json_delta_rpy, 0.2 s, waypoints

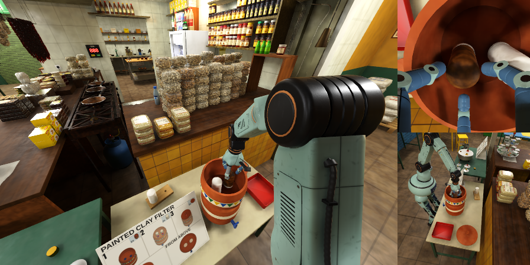R 402 -145 324, 0 0 -100, 41 91 0, 55, tips 0 -36 147, 30 18 147, -31 18 147. Base. Camera 52 176 889, 76 -31 -58, -38 -92 0

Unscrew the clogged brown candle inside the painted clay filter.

{"arm": {"rotation": {"roll": 0.0, "pitch": 0.0, "yaw": -27.0}, "thumb": {"thumb_x": 0.0, "thumb_y": 0.0, "thumb_z": 0.1}, "index": {"index_x": -0.3, "index_y": -0.3, "index_z": 0.1}, "middle": {"middle_x": 0.1, "middle_y": -0.1, "middle_z": 0.1}}, "base": {"forward": 0.1, "left": 0.2, "turn_left": 0.0}}
